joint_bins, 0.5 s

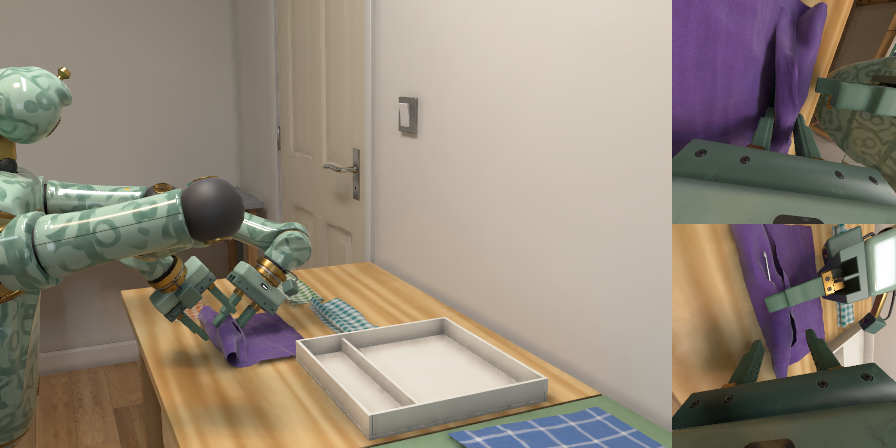R joints 123 25 -113 138 -162 95 1, 479 -63 66, 63 12 -77, 77 0 64, 59. L joints 106 -6 -114 39 -84 131 -93, 508 -11 32, -71 -10 -69, -70 0 72, 26. Torso joints 168. Base. Camera 189 -1307 521, 39 90 -21, 92 -40 -1

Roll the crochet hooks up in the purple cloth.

128 128 128 127 128 127 128 148 128 125 124 121 127 139 118 55 128 128 128 128
